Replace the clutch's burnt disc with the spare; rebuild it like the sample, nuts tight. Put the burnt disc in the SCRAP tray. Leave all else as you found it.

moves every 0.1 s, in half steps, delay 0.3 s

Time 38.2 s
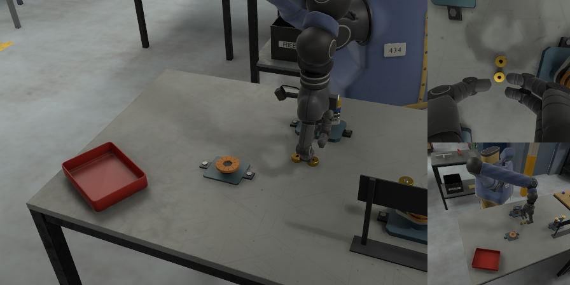C537 R541680482500600500543500590026t500475658i515523660m485523660e486572577

R558478597
R562494609
R556510598
R545534577
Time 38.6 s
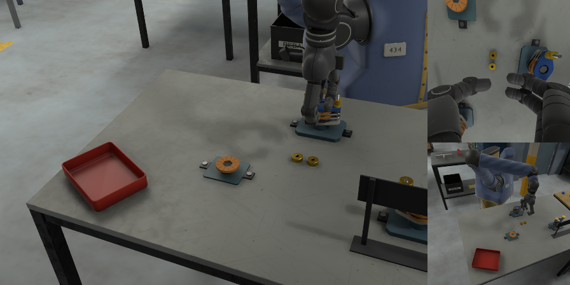C537 R546661490500600500543500590026t500475659i515524660m485524660e490565587

R529550546
R514556520
R505542507
hold
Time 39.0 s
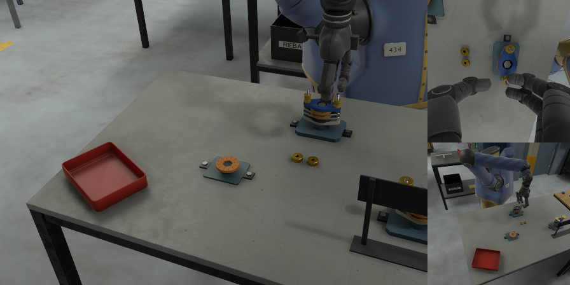C537 R558665510499600499543501590027t500475659i515524660m485524660e484568595

R501500504
hold
hold
hold
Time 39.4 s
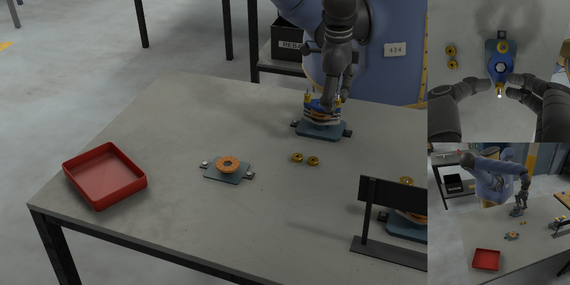C537 R559672511500600500543500590027t500475659i515524660m485524660e482570593

hold
R503498501
hold
hold
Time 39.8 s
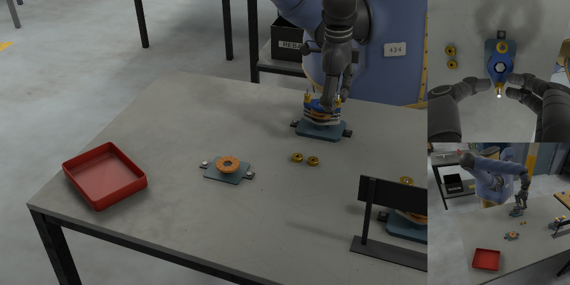C537 R559672512500600500543500590027t500475659i515524660m485524660e482570593

hold
Rt500505500i500496500m500495500
hold
Rt500505500i500496500m500495500
Rt500503500i500496500m500495500
Rt500503500i500496500m500495500
Rt500503500i500496501
